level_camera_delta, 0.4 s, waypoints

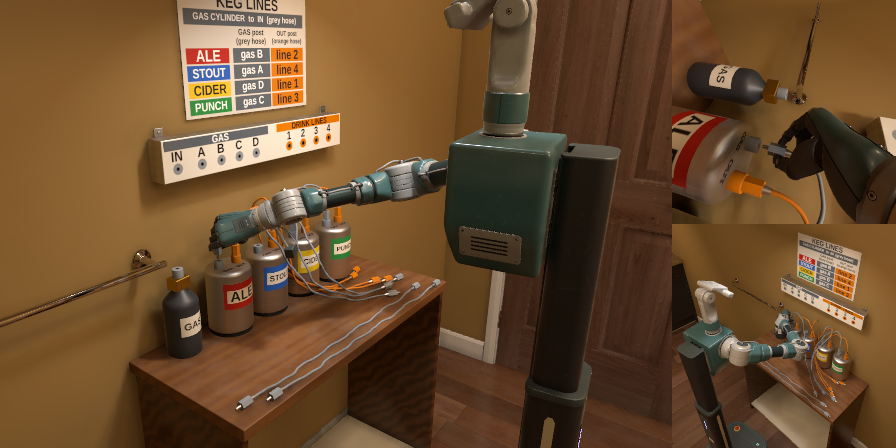R -293 486 1260, -57 56 60, -75 -6 -66, 6, tips 15 32 124, 17 60 125, 6 46 62, -10 43 56, -22 42 51. Base. Camera 727, 0 32 95, 100 -1 0

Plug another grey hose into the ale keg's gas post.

R500508503500500500494t502518494i502483494m500500500r500501499l500500500 B499501500
